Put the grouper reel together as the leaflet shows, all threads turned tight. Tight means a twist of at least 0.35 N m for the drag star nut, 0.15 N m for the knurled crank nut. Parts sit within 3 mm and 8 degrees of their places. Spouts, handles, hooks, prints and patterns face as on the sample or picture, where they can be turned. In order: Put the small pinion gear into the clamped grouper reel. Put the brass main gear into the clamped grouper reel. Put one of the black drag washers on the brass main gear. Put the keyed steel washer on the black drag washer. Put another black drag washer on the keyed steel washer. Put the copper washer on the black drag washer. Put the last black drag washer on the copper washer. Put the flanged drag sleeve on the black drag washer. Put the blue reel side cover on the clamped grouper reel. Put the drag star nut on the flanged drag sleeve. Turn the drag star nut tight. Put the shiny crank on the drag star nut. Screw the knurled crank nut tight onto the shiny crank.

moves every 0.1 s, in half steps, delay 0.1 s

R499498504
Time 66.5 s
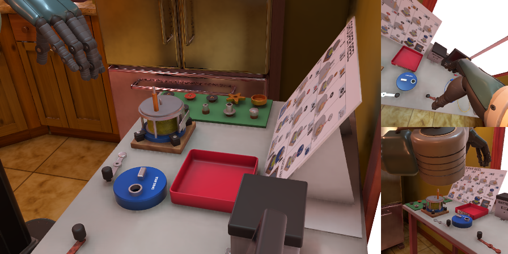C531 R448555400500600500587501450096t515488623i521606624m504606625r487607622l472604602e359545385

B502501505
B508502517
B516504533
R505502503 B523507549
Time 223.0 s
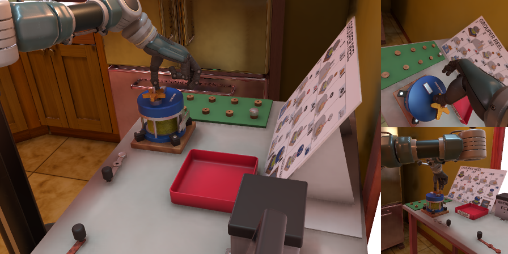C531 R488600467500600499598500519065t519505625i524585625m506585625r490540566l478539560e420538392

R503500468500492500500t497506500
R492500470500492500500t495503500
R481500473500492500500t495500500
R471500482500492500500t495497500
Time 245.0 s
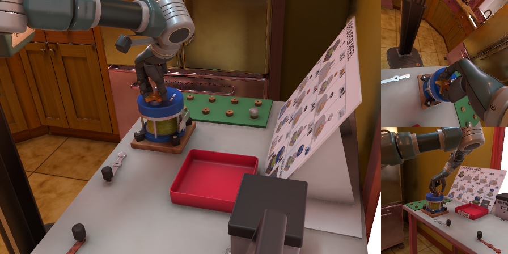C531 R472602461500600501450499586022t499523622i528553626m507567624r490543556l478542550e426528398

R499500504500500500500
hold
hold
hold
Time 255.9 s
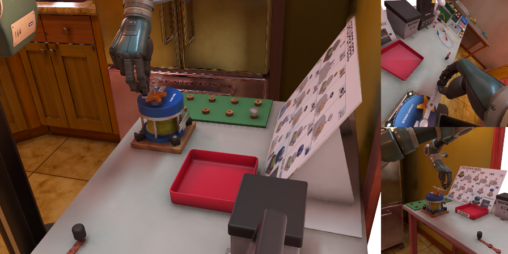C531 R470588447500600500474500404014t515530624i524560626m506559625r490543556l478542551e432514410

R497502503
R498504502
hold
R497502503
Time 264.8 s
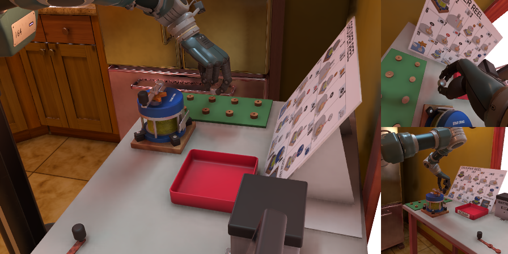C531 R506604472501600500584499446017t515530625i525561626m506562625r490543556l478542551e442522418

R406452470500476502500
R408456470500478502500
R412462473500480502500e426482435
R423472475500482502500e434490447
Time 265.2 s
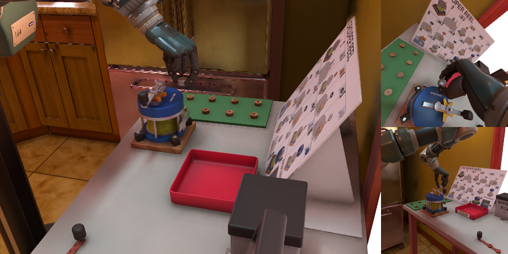C531 R486594465501600500592499461017t515530625i525561626m506562625r490543556l478542551e427517403

R439482481500486502500
R457496489500492502500
R473506494
R486508499
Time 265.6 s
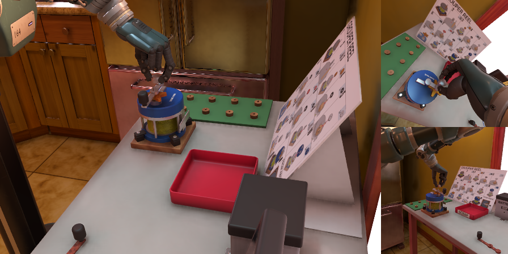C531 R475591461500600500595500469017t515530625i525561626m506562625r490543556l478542551e419517397

R494506501
R498504502
hold
hold
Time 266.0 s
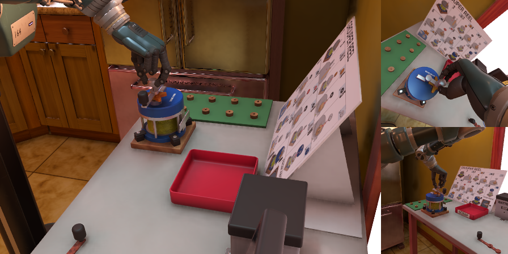C531 R474593461500600500595500469017t515530625i525561626m506562625r490543556l478542551e419518396

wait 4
R499500504
R499502504
R497504503
R498504502
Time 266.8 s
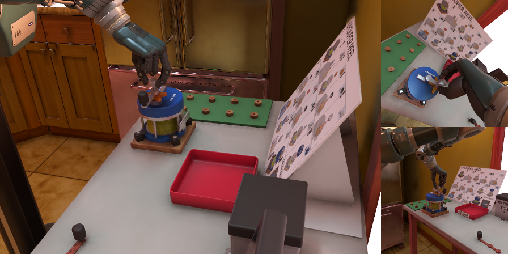C531 R474593461500600500595500469017t515530625i525561626m506562625r490543556l478542551e419518396

R498504502
R498504502
R497504503
R497504503
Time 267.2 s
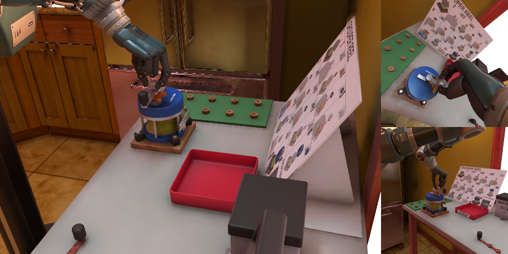C531 R474594461500600500595500469017t515530625i525561626m506562625r490543556l478542551e419519396

R500506502
R500506502
R498504502
R498504502
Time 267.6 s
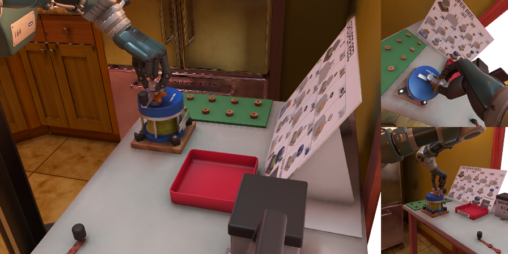C531 R474595461500600500595500469017t515530625i525561626m506562625r490543556l478542551e420519396

hold
R498498502
hold
hold
hold
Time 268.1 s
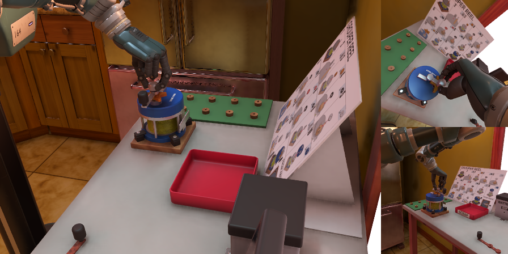C531 R474595461500600500595500469017t515530625i525561626m506562625r490543556l478542551e420519396

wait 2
R498500502500542500500
R498500502500586500500i497491497m500494498
R499502504500606500500e579486578
R498500502498602500500
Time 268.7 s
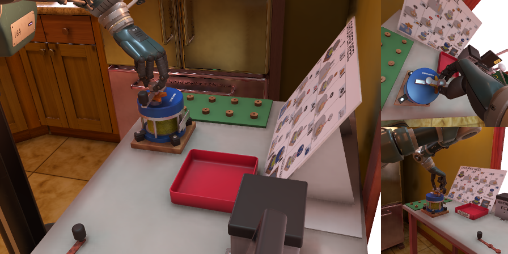C531 R474595461500600500569500428017t515530625i524561626m507562625r490543556l478542551e431517407

R496500501498566500500
hold
hold
R498500502
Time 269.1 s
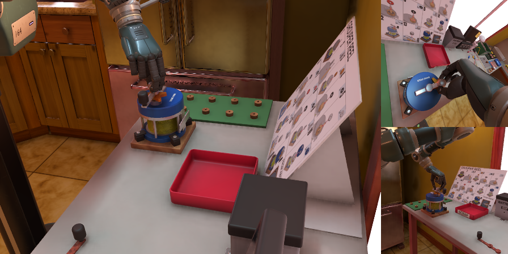C531 R474595461500600500545500411017t516529625i524562626m507561625r490543556l478542551e436517412

Rt501512497i499493498m500496499
R502500502500498500500t500504499i500498499m500499499
R506500501500496500500t500499500i500501500m500501500
R513500497500494500500t500499500i500502500m500501500
R520500494500494500500t500499500i500503500m500502500
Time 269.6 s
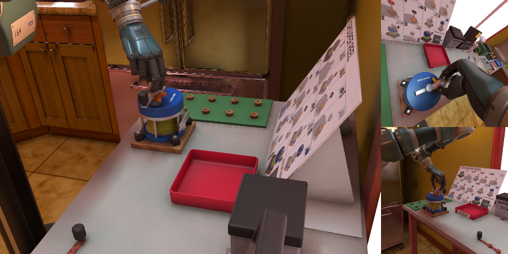C531 R474595461500600500547500412020t515527625i524562625m507562625r490543556l478542551e435517412

R523500487500494500500t501500499i500503500m500503500
R524500483500494498500t501500499i500507500m500506500r500499501l500499501
R519500478500494498500t500501499m500507500r500499502l500499504
R510500473498494500500t499505499r500498506l500499503
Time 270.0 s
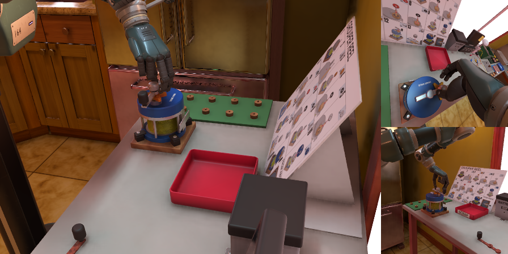C531 R479595458500600500550500414034t517517625i524567626m507567625r490543556l478541552e434518409

R497500475498492500500t497507498r500499504l501499505
R487500477498492500500t494508498r500499507l501499504
R475500484500494500500t491507499r500499505l501499504
R470500496500492500500t488503500r500499503
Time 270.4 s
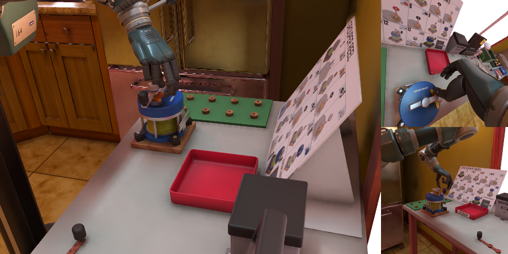C531 R480595453500600500554500416029t522526623i524570626m507571625r490541563l479540557e430518405

R471500510500492500500t489497501r500500502
R479500520498492500500t493494501l500500501
R490500527498492500500t497493501
R498500528500494500500t500494501
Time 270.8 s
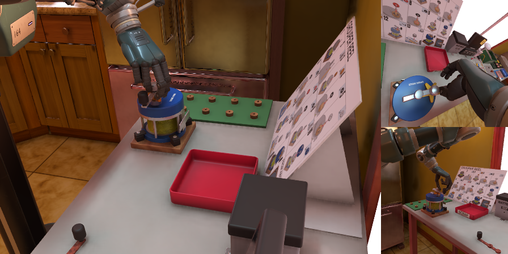C531 R474595454500600500558500418028t509527623i524570626m507571625r490540566l479539559e430518405

R507500526500494500500t503493501
R516498522500494500500t506494501
R524498511500494500500t508497501
R528500502500494500500t510501501
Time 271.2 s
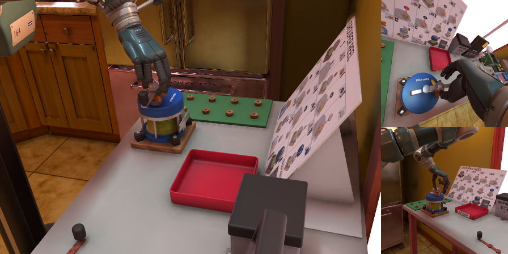C531 R476595459500600500562500421038t508517624i524570626m507571625r490540566l479539560e432518408

R523500491500496498500t509506500
R516500481500496498500t507510500
R505500475500494500500t503511499
R495500474500494500500t499512499e476498478
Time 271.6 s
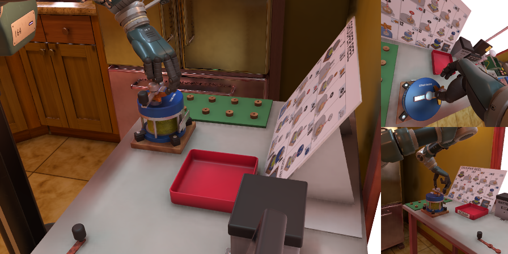C531 R481595457500600500565500424039t521516625i524570626m507571625r490540566l479539560e431519406

R484500480498494500500t495510499
R474500488498494500500
R472500498500494500500t491500500
R474502509500494500500t490495500
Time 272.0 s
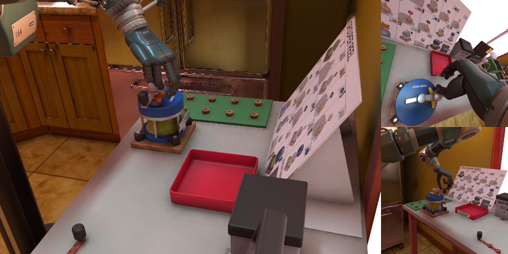C531 R478595453501600500567500426022t521533623i524570626m507571625r490540566l479539560e427518402

R479502520500492500500t492491501
R488502528500492502500t495488502
R500500531500494502500t499486502
R510500531500494500500t503486502
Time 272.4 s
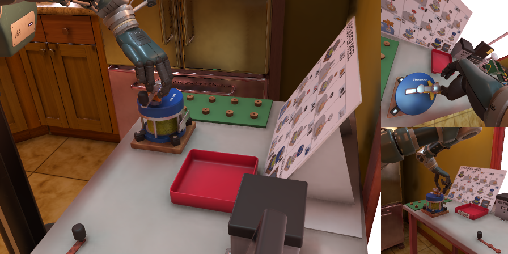C531 R475596456500600500571500429026t507529622i524570626m507571625r490540566l479539560e428518404

R520500523500494498500t507490502
R524500511500494498500t510496502
R525500497500494500500t509501501
R521500488500494500500t508506500
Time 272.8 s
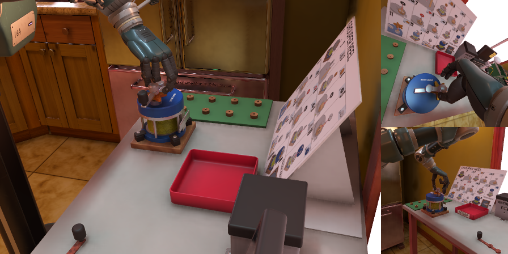C531 R479596460500600500574500433043t512512625i524570626m507571625r490540566l479539560e430518406

R512498480500496498500t505509500
R503498476498496498500t501512499
R491500476498494500500t497513499
R482500480500494500500t494512499
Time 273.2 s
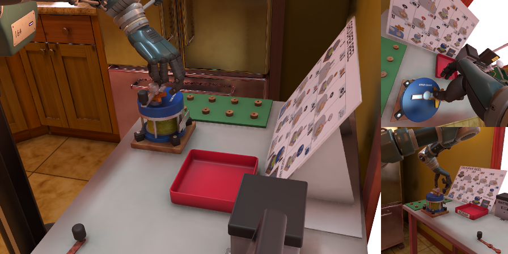C531 R482596457501600500576500436037t525518625i524570626m507571625r490540566l479539560e427519402

R474500488500494500500t492507499
R470500498500492502500t489500500
R473502513498492502500t488495500
R478502524498494500500t489490501
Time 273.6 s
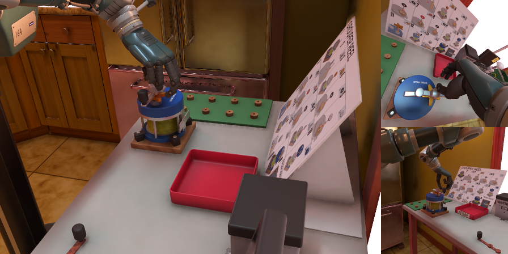C531 R478595454500600500579500439020t519535622i524570626m507571625r490540566l479539560e424519399

R489502530500494500500t492486502
R499502533500492500500t498485503
R511502527500492500500t504485503
R520502521500494500500t508489503e512496513
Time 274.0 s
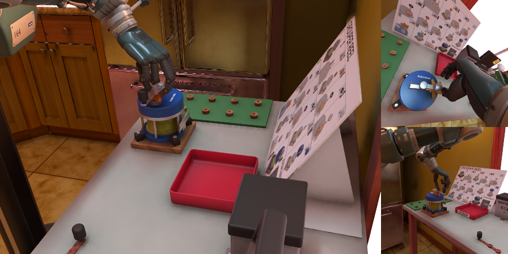C531 R476595459501600500582499443032t503523623i524570626m507571625r490540566l479539560e427519402

R525502509500496500500t513495502
R524502501500494500500t516500502
R522502492t520506502
R517500485502496498500t523513502
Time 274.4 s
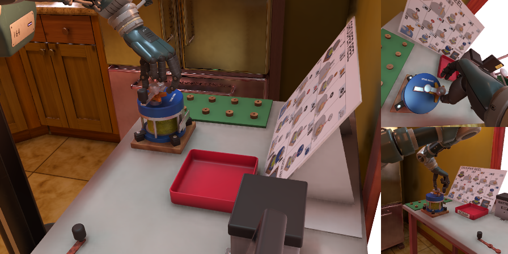C531 R480596459499600499585500447049t501507623i524570626m507571625r490540566l479539560e427519403

R508500481500496498500t524519501
R502500482501496496500t524525500
R494502489501496496500t520530498
R491502496500496498500t517534497
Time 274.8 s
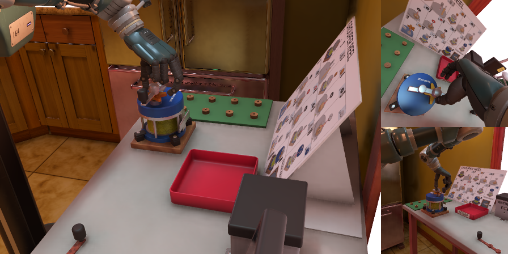C531 R479596456499600500587501451052t515503625i524570626m507571625r490540566l479539560e422520398

R489502504498498498500t513535495
R491502512498498498500t510533494
R500502520498498498500t507531493
R507502524500496498500t506527493
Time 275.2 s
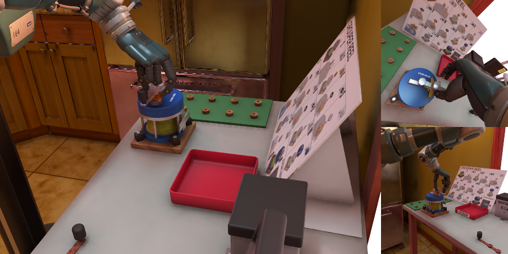C531 R475596457499600500589501454035t520520625i524570626m507571625r490540566l479539560e422520398

R510500519t507524493
Rt509522494
hold
hold
